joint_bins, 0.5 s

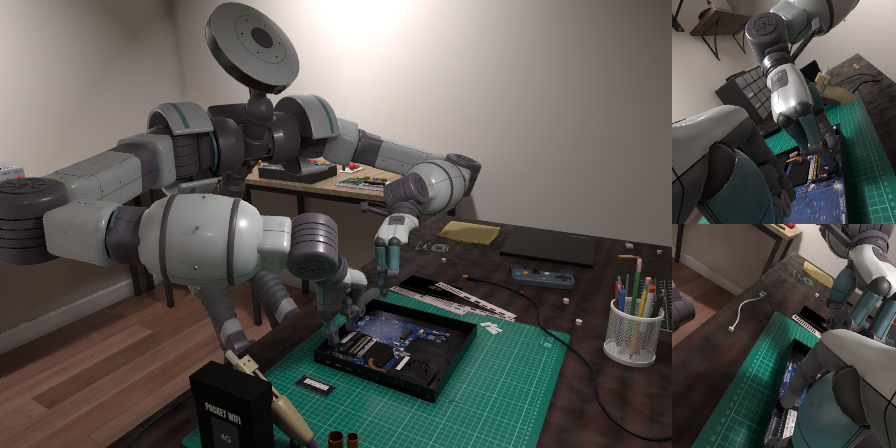R joints 122 51 -95 107 120 -63 -61, 637 -115 787, -4 1 -100, -30 96 2, 23, tips 22 28 153, 22 86 154, 9 56 79. L joints 95 55 -70 132 45 -42 33, 631 9 832, 25 -32 -91, -57 71 -41, 0, tips 29 -55 100, 26 -59 153, 8 -54 93. Torso joints 280. Base. Camera 1281 -628 1273, -75 59 -31, 62 78 -3

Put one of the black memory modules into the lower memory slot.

128 128 128 128 128 128 128 64 128 117 130 126 141 130 128 126 138 128 128 128 128 128 128 128 0 128 128 128 128 128 128 128 128 128 128 128 128 128
